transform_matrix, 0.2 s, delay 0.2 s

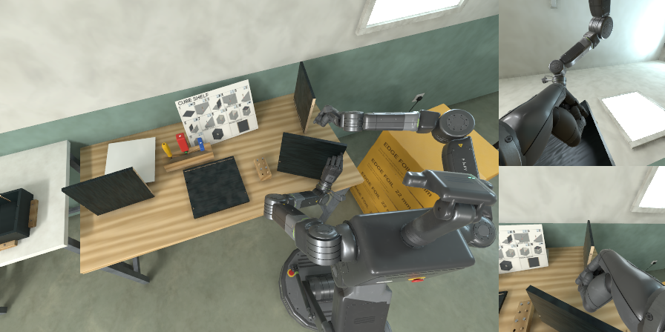R 572 97 1126, 18 48 -86, 96 -26 5, 0, tips 21 44 80, 17 46 124, 6 44 74, -10 40 67, -22 38 60. L 463 -20 1000, 87 -42 23, 27 2 -96, 0, tips 21 -44 80, 17 -48 125, 6 -44 74, -10 -40 67, -22 -39 59. Base. Camera -165 449 2033, 51 -3 -86, -9 -100 -2
right matrix: 0.201 0.963 0.181 0.572 0.836 -0.265 0.480 0.097 0.510 0.054 -0.858 1.126; gripper: 0.000; thumb: 0.021 0.044 0.080; index: 0.017 0.046 0.124; middle: 0.006 0.044 0.074; ring: -0.010 0.040 0.067; little: -0.022 0.038 0.060
left matrix: -0.404 0.266 0.875 0.463 -0.905 0.021 -0.425 -0.020 -0.131 -0.964 0.233 1.000; gripper: 0.000; thumb: 0.021 -0.044 0.080; index: 0.017 -0.048 0.125; middle: 0.006 -0.044 0.074; ring: -0.010 -0.040 0.067; little: -0.022 -0.039 0.059
base: 0.000 0.000 0.000

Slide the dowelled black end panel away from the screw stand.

right matrix: 0.269 0.963 0.030 0.525 0.897 -0.262 0.357 0.092 0.352 -0.070 -0.934 1.105; index: 0.017 0.048 0.125; middle: 0.007 0.044 0.075; ring: -0.010 0.040 0.066
left matrix: -0.401 0.258 0.879 0.463 -0.909 0.006 -0.417 -0.020 -0.113 -0.966 0.232 1.001; index: 0.016 -0.045 0.124; ring: -0.009 -0.040 0.066
